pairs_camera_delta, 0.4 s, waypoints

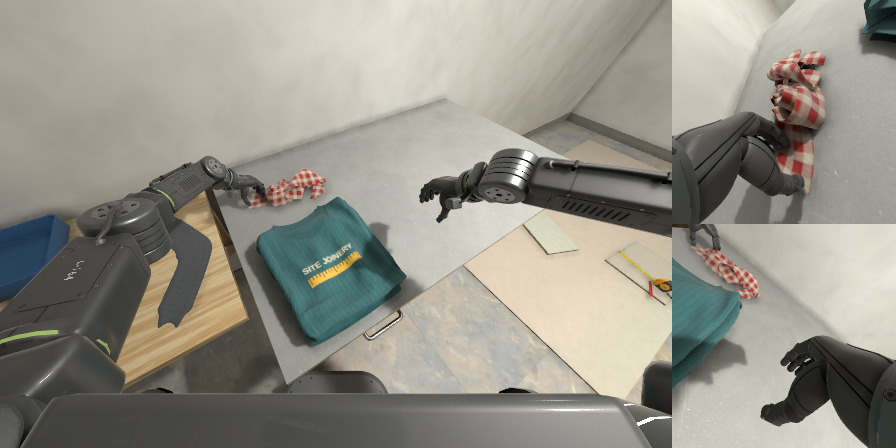R 239 -39 561, 0 61 79, -31 -75 58, 56, tips 12 5 104, 17 74 105, 3 73 105, -10 73 103, -23 75 92. L -285 -89 793, 0 61 79, -58 64 -50, 42, tips 13 -12 104, 17 -67 105, 4 -67 105, -10 -68 102, -23 -69 91. Base. Head 0 52. Camera 1391, 0 -61 -79

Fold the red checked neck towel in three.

R: position x=+0 y=+0 z=+0 grip=+1 thumb thumb_x=+0 thumb_y=+0 thumb_z=+0 index index_x=+0 index_y=+0 index_z=+0 ring ring_x=+0 ring_y=+0 ring_z=+0 little little_x=+1 little_y=+0 little_z=+0 | L: position x=+0 y=+5 z=+7 rotation rx=+0.1 ry=-0.1 rz=+0.0 grip=+1 thumb thumb_x=+0 thumb_y=+0 thumb_z=+0 index index_x=+0 index_y=+0 index_z=+0 middle middle_x=+0 middle_y=+0 middle_z=+0 ring ring_x=+0 ring_y=+0 ring_z=+0 little little_x=+0 little_y=+0 little_z=+0
